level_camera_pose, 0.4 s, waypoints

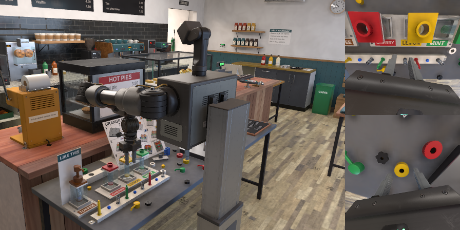R 121 810 1746, 0 100 0, -6 0 100, 58. L -201 695 1405, 0 100 1, 76 0 65, 32. Base. Camera 856, 1 29 96, 100 -3 0
R530702687500600500494500600058 L450674601500600501576500565032 B500500500

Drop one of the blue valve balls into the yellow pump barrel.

L457698583500600501592500540032
